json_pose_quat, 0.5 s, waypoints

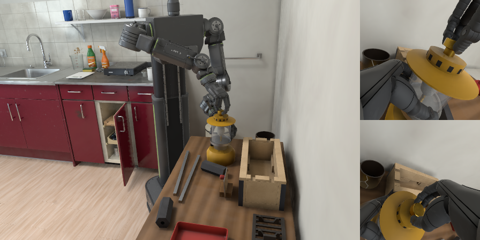R 590 -6 222, -1 -1 -100, 93 36 -1, 22, tips 11 24 104, 20 58 105, 5 59 105, -8 33 50, -17 33 45. L 585 2 120, 68 -57 -46, -65 -76 -1, 74, tips 13 3 105, 18 -84 105, 4 -83 105, -9 -80 102, -23 -79 90. Base. Camera 1563 -506 624, -88 30 -37, 34 94 -5
{"right": {"position": [0.590, -0.006, 0.222], "rotation": [0.001, -0.568, -0.823, 0.004], "gripper": 0.022, "thumb": [0.011, 0.024, 0.104], "index": [0.020, 0.058, 0.105], "middle": [0.005, 0.059, 0.105], "ring": [-0.008, 0.033, 0.050], "little": [-0.017, 0.033, 0.045]}, "left": {"position": [0.585, 0.002, 0.120], "rotation": [0.177, 0.802, -0.298, 0.487], "gripper": 0.074, "thumb": [0.013, 0.003, 0.105], "index": [0.018, -0.084, 0.105], "middle": [0.004, -0.083, 0.105], "ring": [-0.009, -0.080, 0.102], "little": [-0.023, -0.079, 0.090]}, "base": [0.000, 0.000, 0.000]}

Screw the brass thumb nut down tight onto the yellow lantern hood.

{"right": {"position": [0.592, -0.007, 0.222], "rotation": [-0.002, -0.276, -0.961, 0.002], "gripper": 0.025, "thumb": [0.012, 0.023, 0.104], "index": [0.020, 0.060, 0.105], "middle": [0.005, 0.061, 0.105], "ring": [-0.008, 0.033, 0.051], "little": [-0.017, 0.033, 0.046]}, "left": {"position": [0.585, 0.002, 0.117], "rotation": [0.176, 0.803, -0.297, 0.486], "gripper": 0.059, "thumb": [0.008, -0.014, 0.106], "index": [0.017, -0.081, 0.107], "middle": [0.004, -0.076, 0.105], "ring": [-0.011, -0.077, 0.103], "little": [-0.024, -0.081, 0.089]}}
